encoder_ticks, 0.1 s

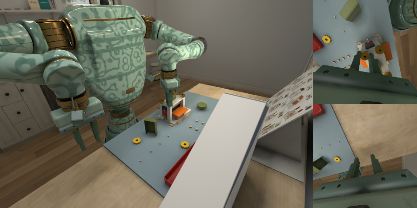R joints 105 74 -111 128 111 -93 86, 366 -326 159, 0 0 -100, -9 -100 0, 34. L joints 76 22 -86 114 109 -116 3, 369 44 124, 0 0 -100, -80 60 0, 23. Torso joints 328. Base. Camera 739 -423 450, -61 63 -49, 74 67 -7
3241,2893,784,3499,3312,990,3029,34,2913,2299,1069,3348,3289,729,2078,23,328,0,0,2048

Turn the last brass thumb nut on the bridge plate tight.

3240,2893,784,3499,3312,990,3029,34,2887,2298,1095,3352,3284,696,1788,0,328,0,0,2048
